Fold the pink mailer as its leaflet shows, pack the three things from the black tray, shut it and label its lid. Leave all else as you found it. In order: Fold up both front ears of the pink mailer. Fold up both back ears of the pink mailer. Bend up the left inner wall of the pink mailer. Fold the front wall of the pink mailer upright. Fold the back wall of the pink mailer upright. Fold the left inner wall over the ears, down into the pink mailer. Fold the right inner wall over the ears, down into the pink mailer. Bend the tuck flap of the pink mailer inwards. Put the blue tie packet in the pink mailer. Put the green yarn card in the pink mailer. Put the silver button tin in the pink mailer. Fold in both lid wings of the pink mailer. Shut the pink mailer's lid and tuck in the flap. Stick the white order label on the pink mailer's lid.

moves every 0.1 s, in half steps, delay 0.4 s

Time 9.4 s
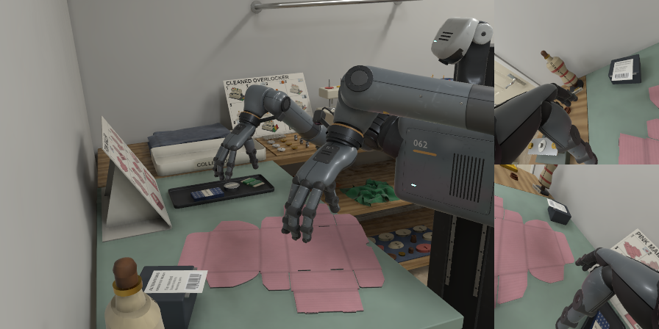C519 R489611549501600500425500433096t517487622i529606624m506607625r482607621e566611610 L523589427499600500575500566096t517513622i529394623m506393625r482393621e622550402

hold
R498504482
R494512451
R491518418500500502500
R490524394
R488526379497498504500
R487528375
R489528373497500504500e425432470
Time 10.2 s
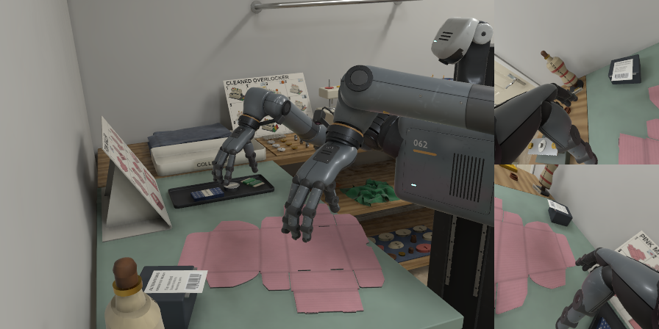C519 R488613542501600500425501433096t517487622i529606623m506607625r482607621e564610610 L523589427499600500575500566096t517513622i529394623m506393625r482393621e622550402

R488528375497500504500e424416462
R490540398e441422462 Le500500500
R491556432e462446471 Le500500500
R497560465496500501500e482476483
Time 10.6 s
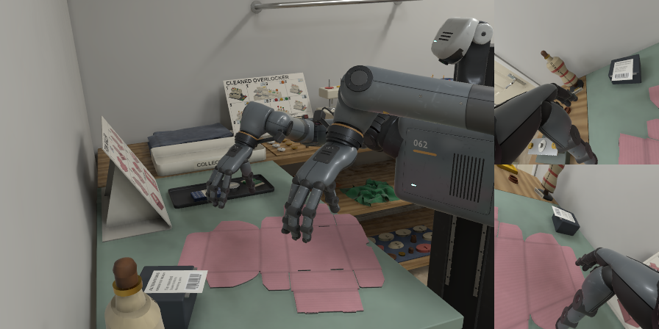C519 R485618520500600500426500433096t517487622i529606623m506607625r482607621e550602606 L523589427499600500575500566096t517513622i529394623m506393625r482393621e622550402

R500552488e496496497
R500534498e500508502
R500516500e501506504
Re500500498
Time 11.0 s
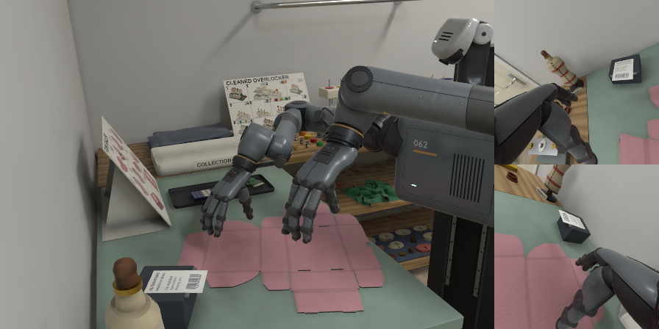C519 R483629497499600500426499433096t517487622i529606623m506607625r482607621e537585598 L523589426499600500575500566096t517513622i529394623m506393625r482393621e622550402

hold
hold
R500510500
R502528500
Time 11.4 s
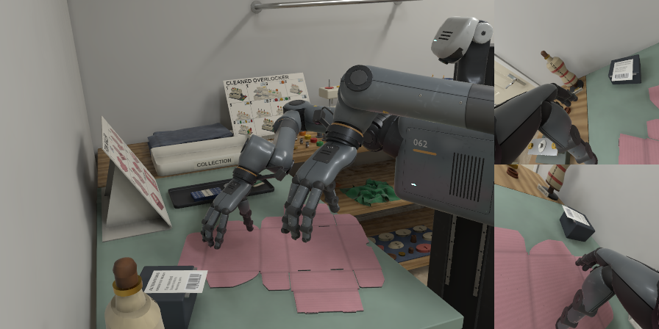C519 R483635497498600498426497433096t517487622i529606623m506607625r482607621e537585598 L523589427499600500575500566096t517513622i529394623m506393625r482393621e622550402

R502536498
R500532498
R498518498500498500500
R498506498500496500500
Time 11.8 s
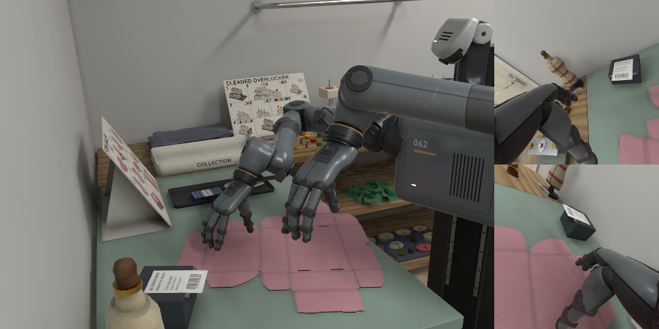C519 R483637496498600498426497433096t517487622i529606623m506607625r482607621e536585598 L523589427499600500575500566096t517513622i529394623m506393625r482393621e622550402

R497502494500494500500
R493500491500490502500
R492500487500486502500
R492500485500484500500
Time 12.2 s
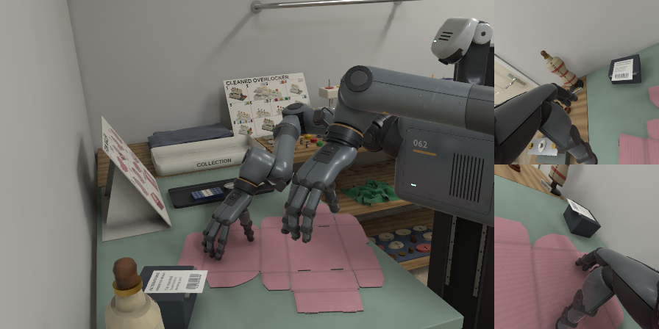C519 R483642496498600498426497432096t517487622i529606623m506607625r482607621e536587597 L523589427500600500575500566096t517513622i529394623m506393625r482393621e622550402

R490500485500484500500
R492500483500484500500t500502501
R494500485500486500500
R495500489500488500500
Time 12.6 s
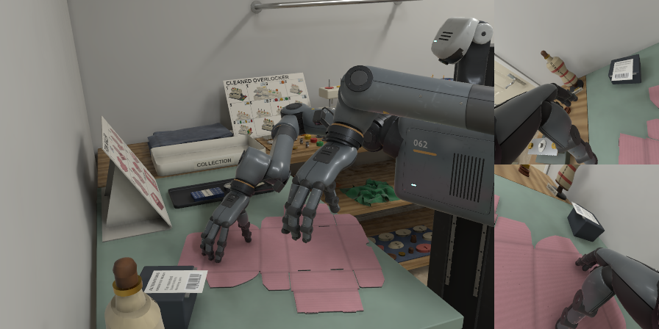C519 R482643494498600498432497426096t517486621i529606623m506607625r482607621e535587596 L523589427499600500575500566096t517513622i529394623m506393625r482393621e622550402

R499500494
hold
hold
hold
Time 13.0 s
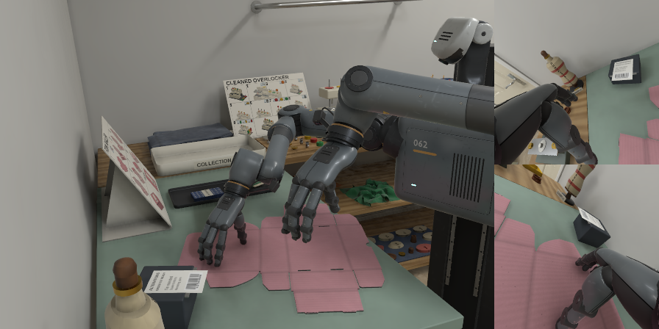C519 R480643490498600498441497419096t517487622i529606623m506607625r482607621e532588593 L523589427499600500575500566096t517513622i529394623m506393625r482393621e622550402

R498506500
R498510500
R500510500
hold
hold
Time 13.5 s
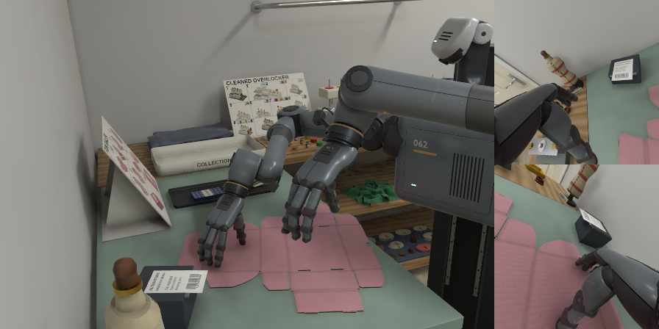C519 R480643490498600498443497418096t517487622i529606623m506607625r482607621e532588593 L523589427499600500575500566096t517513622i529394623m506393625r482393621e622550402

R498510498500496498500t501503501m500501500
R497510494500492498500
R495510489500488500500
R494510485500486500500
R494510483500484498500t499505502
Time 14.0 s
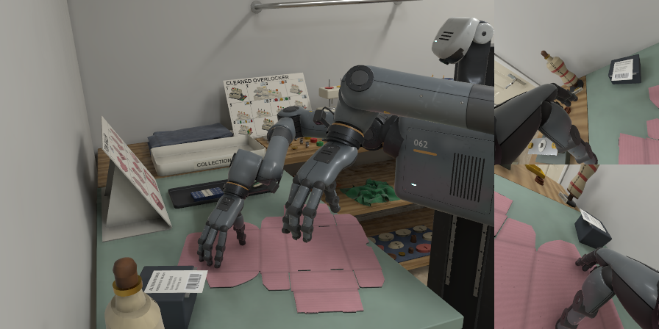C519 R480643490498600498443497418096t517486621i529606623m506606624r482607621e532589593 L523589427499600500575500566096t517513622i529394623m506393625r482393621e622550402

R496510481502484498500t499506502
R496510481502484498500t499507502
R498510484500484498500t499507502m500500501
R500510488500488498500
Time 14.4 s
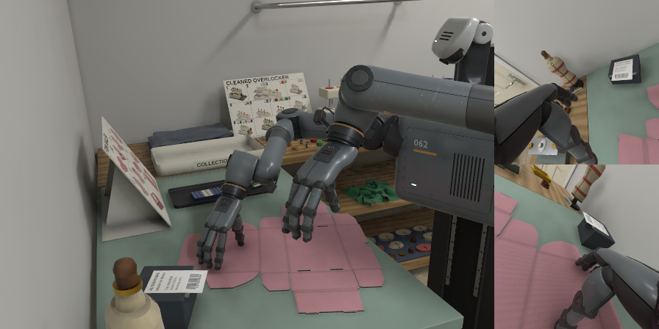C519 R479643487498600497449497414096t518484621i529606623m506607624r482607621e530590591 L523589427499600500575500566096t517513622i529394623m506393625r482393621e622550402

R499510492500492500500
hold
R500510498500498498500
hold
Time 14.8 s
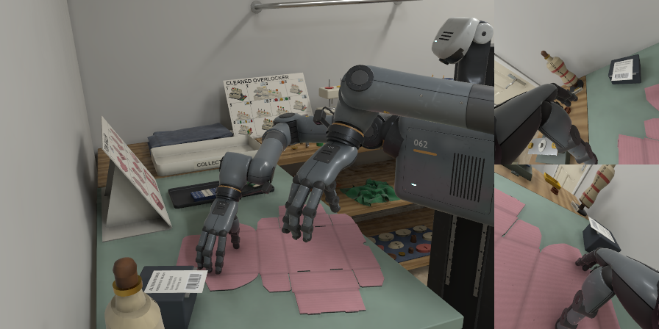C519 R478643484498600497459497409096t517486622i529606623m506608624r482607621e528593588 L523589427499600500575500566096t517513622i529394623m506393625r482393621e622550402

Rt499506501m500499500
hold
hold
Rt500507502
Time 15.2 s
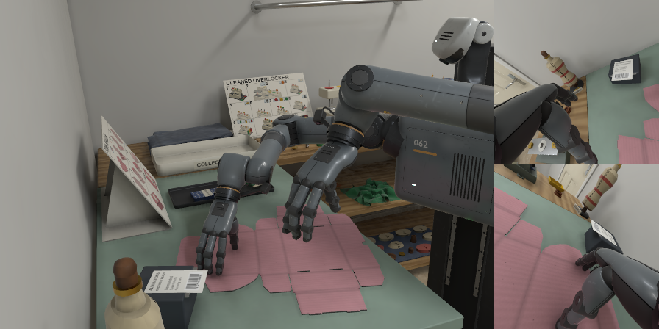C519 R478643483498600497462497407096t517487622i529606623m506608625r482607621e527594587 L523589427499600500575500566096t517513622i529394623m506393625r482393621e622550402

hold
Rm500498501
hold
Rt501505501
Rt501504500m500498500
hold
Rm500497500
Rt501505501
Rm500497501
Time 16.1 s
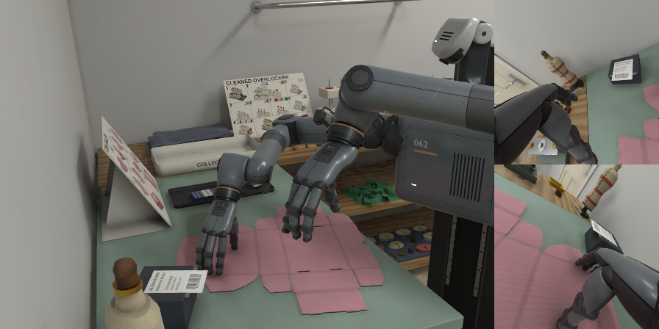C519 R478643482498600497462497407096t516488622i529606623m506608625r482607621e527594587 L523589427499600500575500566096t517513622i529394623m506393625r482393621e622550402

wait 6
Rt502504501m500497501
hold
hold
hold
hold
hold
R500504500
R500494500
R500474500
R500456500t500499501m500500499
R502450500t499497500m500502499
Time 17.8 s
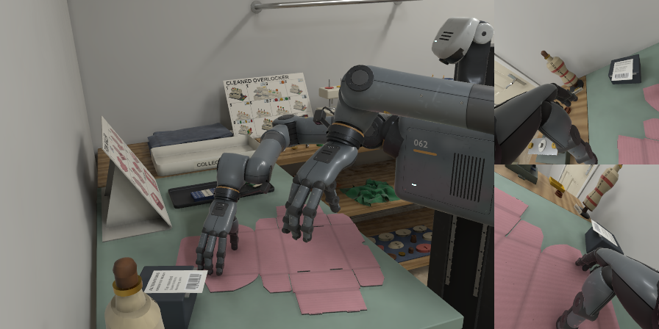C519 R478643482498600497463497407096t517489621i529606623m506607625r482607621e527594587 L523589427499600500575500566096t517513622i529394623m506393625r482393621e622550402

R502454500t499496499e498476500
R500474500t499497499e500480502
R500492500m500501500
hold
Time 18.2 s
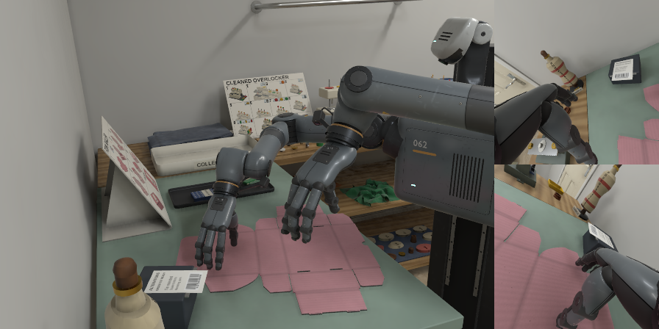C519 R478638482499600497463497407096t518491622i529606623m506605625r482607621e527591587 L523589426500600500575500566096t517513622i529394623m506393625r482393621e622550402

hold
hold
hold
hold
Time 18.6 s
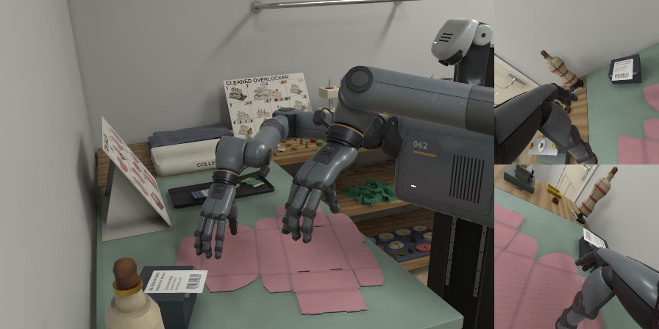C519 R478632482499600497463497407096t517487622i529606623m506607624r482607621e527588587 L523589426500600500575500566096t517513622i529394623m506393625r482393621e622551402

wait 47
R500496500e500496500 L500496500e500492498
R500484500e500484500 L500484500e500480498
R500468500e500468500 L502468500e500468500
R502454500e500460500 L502456500e500460502
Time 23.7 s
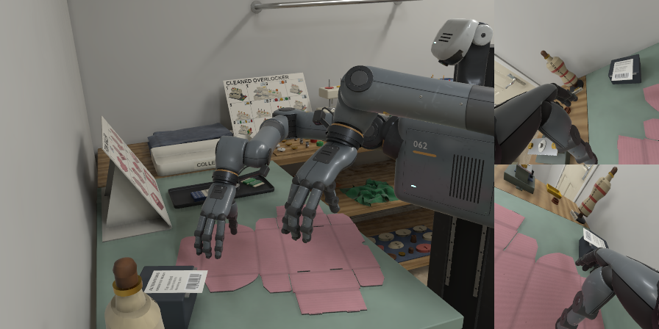C519 R478632483499600497463497407096t517487622i529606623m506607625r482607621e527588587 L523589427500600500575500566096t517513622i529394623m506393625r482393621e622551402

R502446500e500456500 L502448500e500456502
R500450500e500456500 L500450500e500456502
R500460500e500460500 L500458500e500460500
R500464500e500462500 L500462500e500460500
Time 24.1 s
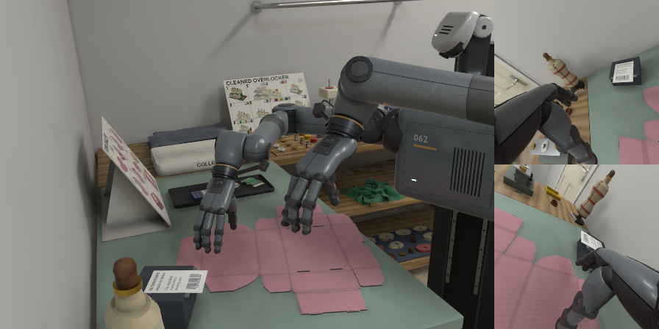C519 R478627482499600497463497407096t517487622i529606623m506607625r482607621e527584587 L523584426500600500575500566096t517513622i529394623m506393625r482393621e622547402

R500462500e500462500 L500464500e500462500
R500460500e500462500 L500462500e500462500
R500468500e500464500 L500468500e500464498
R500484500e500476500 L500484500e500476498
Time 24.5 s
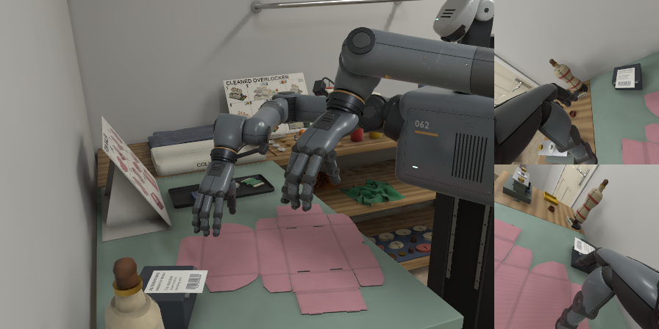C519 R478617483499600497463497407096t517487622i529606623m506607625r482607621e527575587 L523574427500600500575500566096t517513622i529394623m506393625r482393621e622537402

R500498500
hold
hold
hold
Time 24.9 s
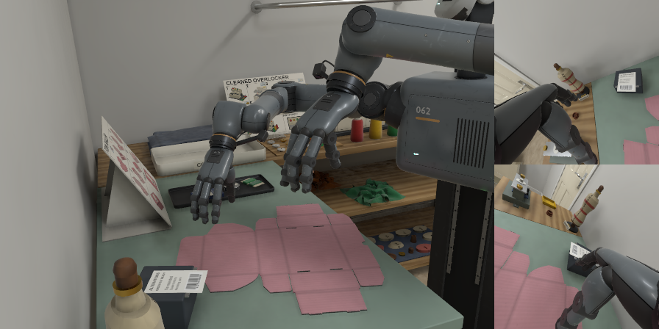C519 R478609483499600497463497407096t517487622i529606623m506607625r482607621e527567587 L523567427499600500575500566096t517513622i529394623m506393625r482393621e622529402

hold
B497500495
B491500484
B484500468
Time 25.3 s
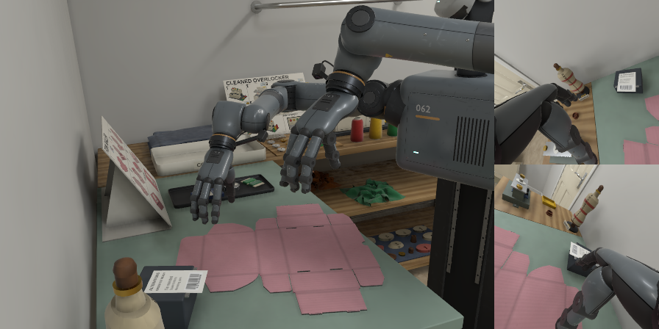C519 R478609482499600497463497407096t517487622i529606623m506607625r482607621e527566587 L523567427500600500575500566096t517513622i529394623m506393625r482393621e622528402

R503496508 B476501454
L503494508 B470502443
L501496508 B466502435
R502498502 B462503431
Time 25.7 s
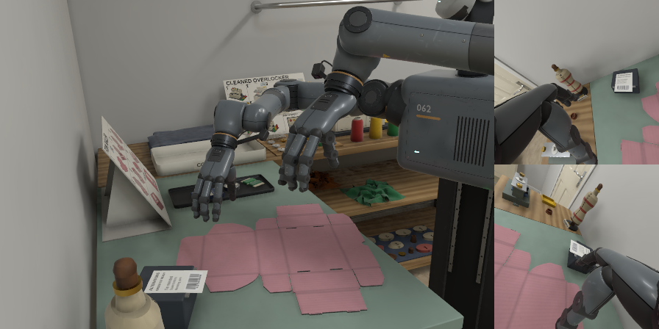C519 R479610488499600498460498408096t517487622i529606623m506607624r482607621e529566590 L522568430500600501577500564096t517513622i529394623m506393625r482393621e622528403

B460503427
B459503426
B460503428
B462503432
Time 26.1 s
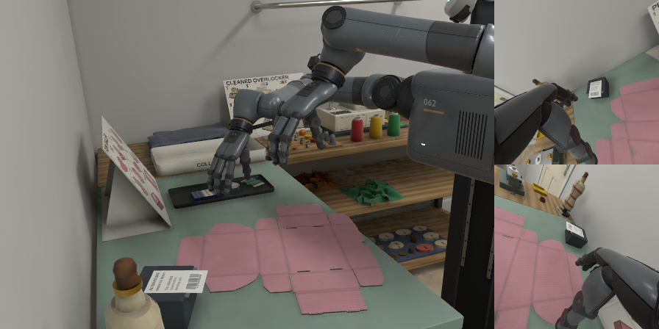C519 R488609525498600497445497417096t517487622i529606623m506607624r482607621e552565614 L520567461500600500587500549096t517513622i529394623m506393625r482393621e613528415

B466502438
B471502448
B477501459
R497500496 L499502496 B483501471
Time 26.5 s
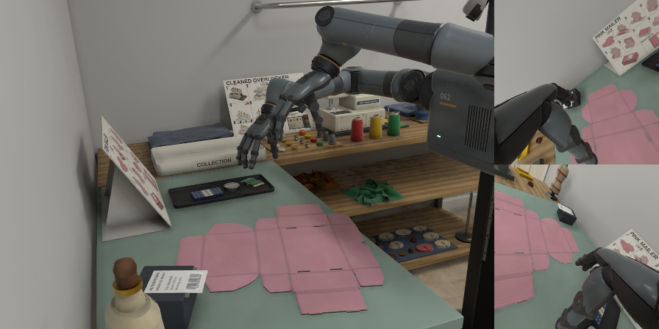C519 R508609569498600498428497431096t517487622i529606623m506607624r482607621e591565640 L526567499500600500596500529096t517513622i529394623m506393625r482393621e606528433

B490501484
R497502494 L497502494
R497502496
hold
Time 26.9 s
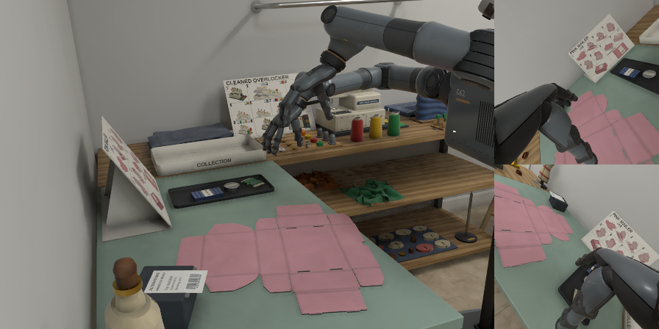C519 R527609594497600498418497443096t517487622i529606623m506607624r482607621e623565654 L534567523499600500599501514096t517513622i529394623m506393625r482393621e603528447

hold
hold
hold
hold
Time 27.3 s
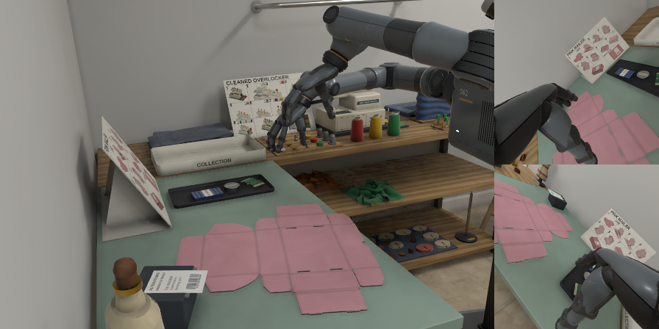C519 R529609596498600498417497444096t517487622i529606623m506607624r482607621e628566656 L535567524500600500599500512096t517513622i529394623m506393625r482393621e604528449

hold
B500500500
hold
Lm500504500
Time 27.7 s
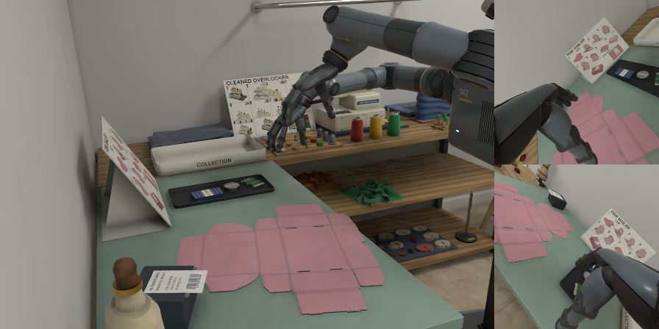C519 R530609596497600498417497444096t517487622i529606623m506607624r482607621e628566656 L535567525500600500599500512096t517513622i529394623m506393625r482393621e603528449

Lm500524498r501516502
Lm500550481r504543493
Li500501500m500555457r505561466
Lm500534458r503547449
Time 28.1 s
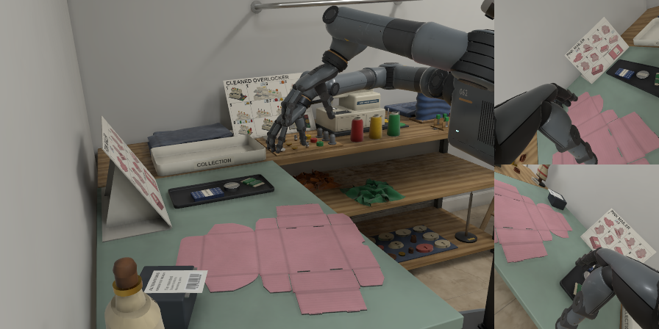C519 R530609597498600498417497444096t517487622i529606623m506607624r482607621e628566656 L535567525500600500599500512096t517513622i529394623m506393625r482393621e603528449

Lm500512474
Lm500503492
Lm500501495r500501493
Lr500500495
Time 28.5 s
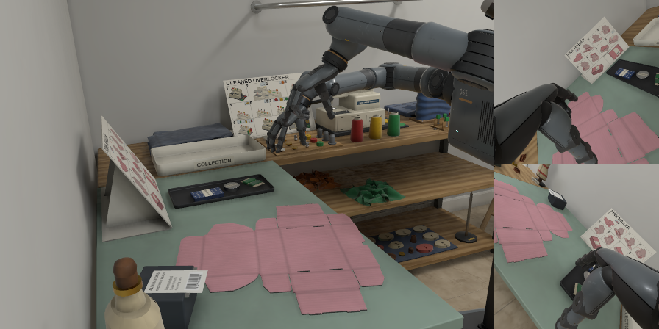C519 R530609596498600498417497444096t517487622i529606623m506607624r482607621e628566656 L535567525500600500599500512073t517513622i529395624m506451594r487450601e603528449

L502500502
L503504506504502499500
L508510517509504495500
L512516528515508490500e496512497
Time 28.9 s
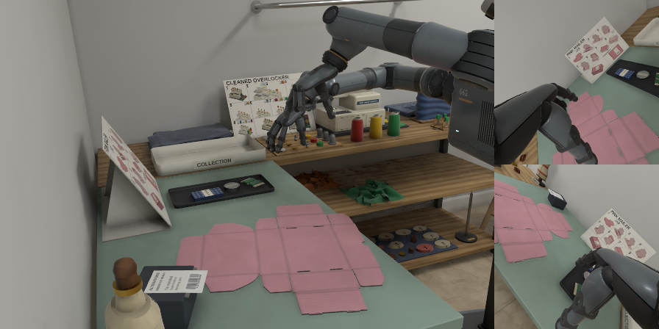C519 R530609596498600498417497444096t517487622i529606623m506607624r482607621e628566656 L535567525500600500599500512071t517513622i529395624m506456577r487460570e603528449

L517520539522510487500e497514496
L522520547528510486500e495520493
L528520558535512482500e493526491
L534516565541512479500e491530493
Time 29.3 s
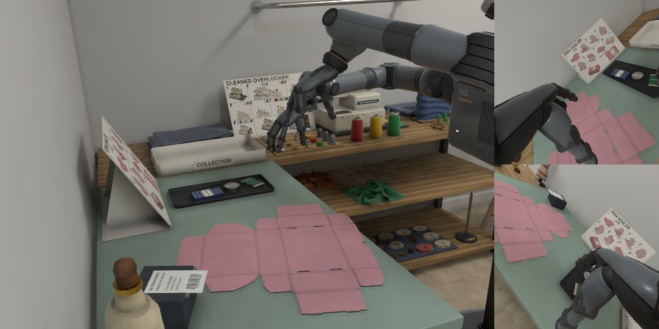C519 R530609596498600498417497444096t517487622i529606623m506607624r482607621e628566656 L537569528502600505599497510071t517513622i529395624m506456575r487460567e603529449

L537508572550512476500e491536491
L536496576556510473500e491540491
L532484575563504470500e491544491
L527468572569500467500e494550487
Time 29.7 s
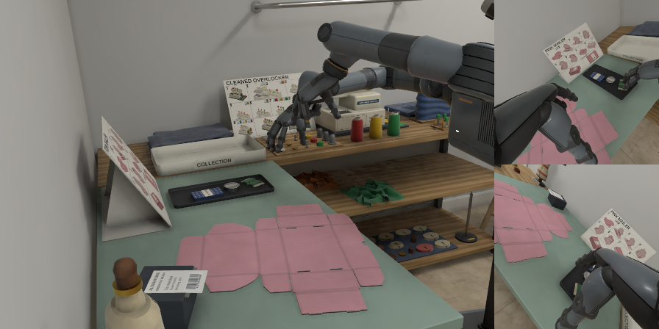C519 R530609596497600498417497444096t517487622i529606623m506607624r482607621e628566656 L542573540516595526599484499071t517513622i529395624m506456575r487460567e602533448

L516452563574494463500e496552485
L497438550578486462500e498558484
L473426533583474457500e497564490
L446420515584464449500e500564488
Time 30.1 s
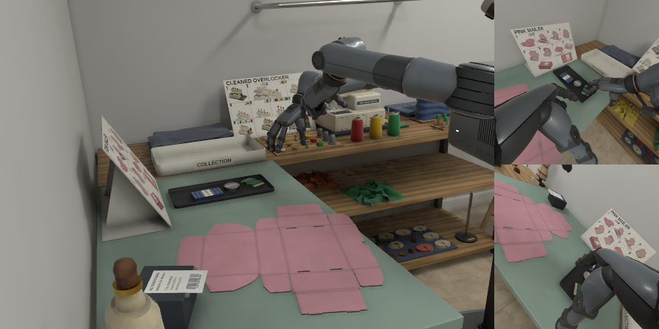C519 R530609596498600498417497444096t517487622i529606623m506607624r482607621e628566656 L550571555533576556594469485071t517513622i529395624m506456575r487460567e600541446

L422418494585454441500e501556492
L404424475581448436500e498546498
L394436460580444430500e497538504
L392454445579444424500
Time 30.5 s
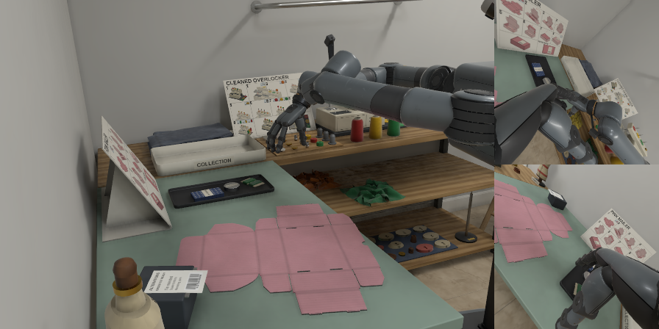C519 R530609596498600498417497444096t517487622i529606623m506607624r482607621e628566656 L548554568538513592584453472071t517513622i529395624m506456575r487460567e599553444

L394476429579444422500
L398504418577444422500
L407536409577444420500
L420564403575442419500
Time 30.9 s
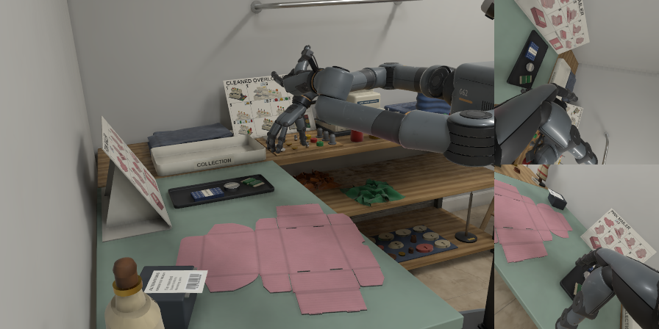C519 R530609596497600498417497444096t517487622i529606623m506607624r482607621e628566656 L526536561492450586566433467071t517513622i529395624m506456575r487460567e599562443

L437590399573440421500
L454610393571436423500e499526510
L464630376571430421500
L466632348569426419500
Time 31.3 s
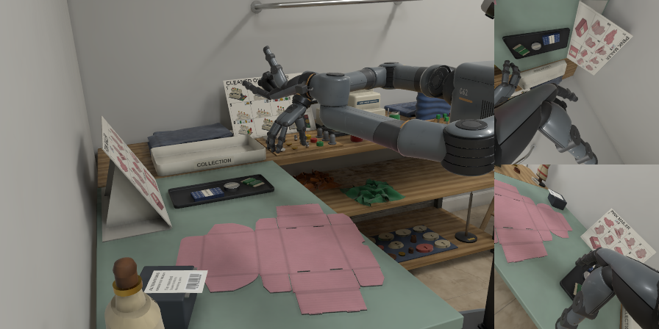C519 R530609596498600498417497444096t517487622i529606623m506607624r482607621e628565656 L502540541430438535540425447071t517513622i529395624m506456575r487460567e599567444

L470626331567430422500
L478612330562440430500
L491602343561450438500e512518485
L504592365560456445500e512518487
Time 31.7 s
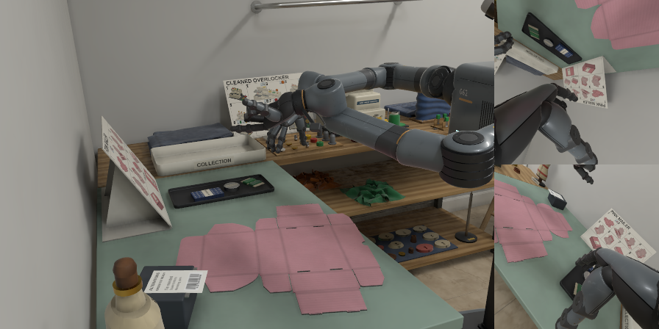C519 R530609597498600498417497444096t517487622i529606623m506607624r482607621e628566656 L491566514405488471530439427071t517513622i529395624m506456575r487460567e599574446

L517586387559462451500e512518487
L526576409558468455500
L534568430556472459500
L535556446551476464500
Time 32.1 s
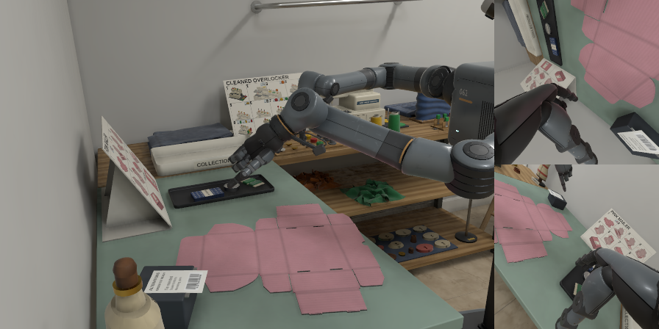C519 R530609596498600498417497444096t517487622i529606623m506607624r482607621e628566656 L488593478434552445537459417071t517513622i529395624m506456575r487460567e601578443

L534544458548480470500
L530534470544484476500
L527526477539486479500
L524520483535488482500
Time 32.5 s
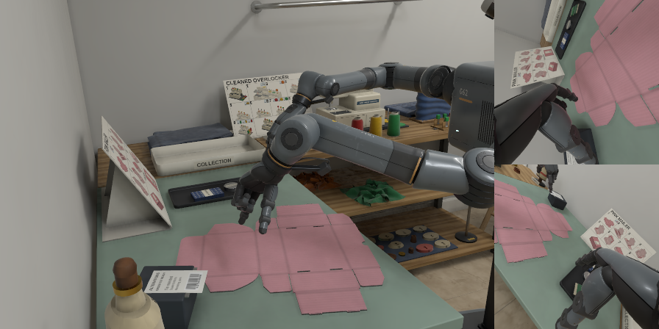C519 R530609596498600498417497444096t517487622i529606623m506607624r482607621e628565656 L495610461468588465547482414071t517513622i529395624m506456575r487460567e604581440

L518512486528492488500
L515508490521494491500
L509506493513496494500
L504502497506498497500
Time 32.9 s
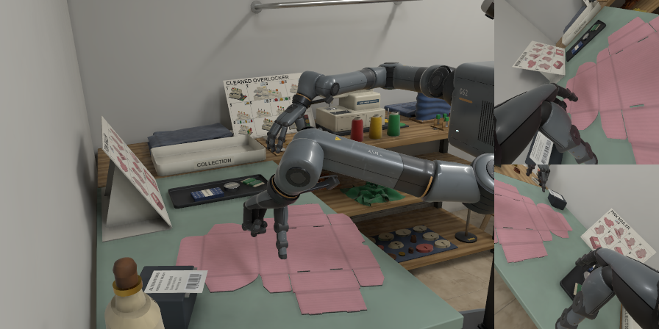C519 R530609596498600498417497444096t517487622i529606623m506607624r482607621e628565656 L503617455488599493556500417071t517513622i529395624m506456575r487460567e606584438

L502500500
hold
hold
hold
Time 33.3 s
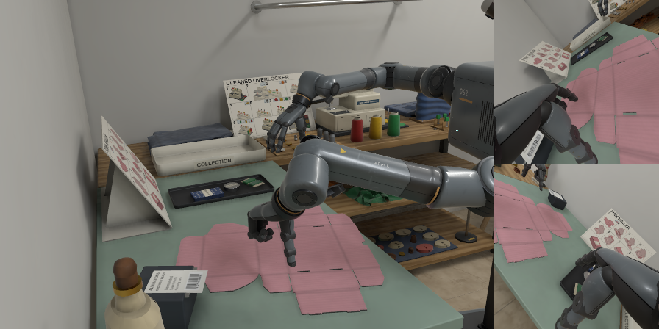C519 R530609596498600498417497444096t517487622i529606623m506607624r482607621e628565656 L505619454494600506559508420071t517513622i529395624m506456575r487460567e607585437

Rm500498500
Rm500481499r501490501
Rm500456486r504458495
Ri500499500m500445464r505437468
Rm500459458r503449449
Rm500482470r501478455
Rr500497477
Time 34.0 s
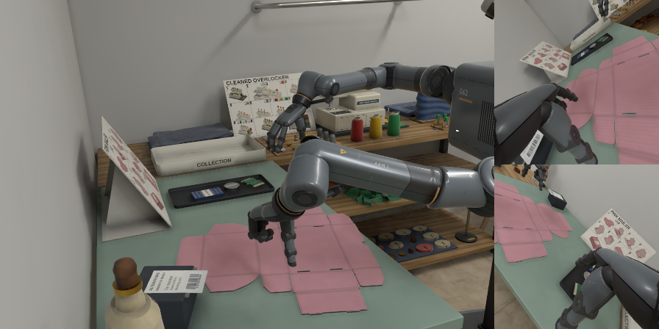C519 R530609596498600498417497444096t517487622i529606623m506601625r482604621e628565656 L506619454495600507559509420071t517513622i529395624m506456575r487460567e608585437

Rm500499494r500500492
Rm500500495r500500497
R498500498t499509502i499494502 Lt500498501i499506502
R492506483500496500500t500515502i499487502 L500504500t500493502i499513502
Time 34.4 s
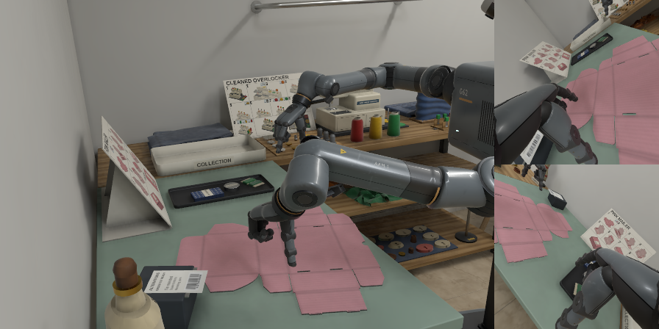C519 R530609596498600498417497444071t517487622i529605624m506544583r487540575e628565656 L506619454495600507559509420071t517513622i529395624m506456575r487460567e608585437

R483514461500492500500t500516498i499485499 L500508500t500489502i499515499
R474520440498490502500t500513494i499489497 L500514500t500489501i499511497
R467524427498488502500t500511487i499491490 L500514500t500489498i500509490
R465528417498484502500t500505493i500495493 L500514498t500490493i500505493
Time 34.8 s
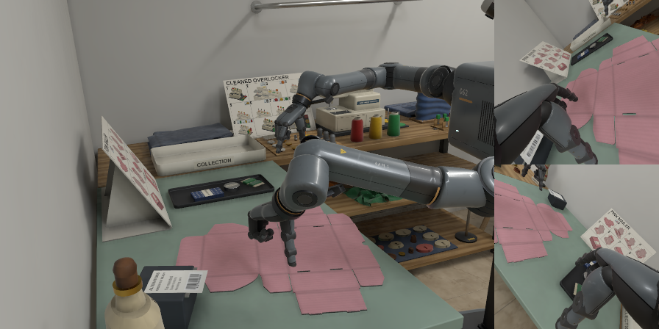C519 R529609596498600498417497444069t517489622i529604624m506544575r487540567e628566655 L506619454495600507559509420070t517512622i529396624m506456575r487460567e608585437

R463530412500482502500t500504493i500496493 L500514498t500489487i500504493
R462530410499484504500t500501498i500498497 L500516500t500496493i500504494
R462530410497484504500t500505499i500495500m500500499r500500499 L500516500t500497493i500503495
R461530412497484504500t500501498i500499498m500499500r500499500 L502514500t500499500i500502499m500500499
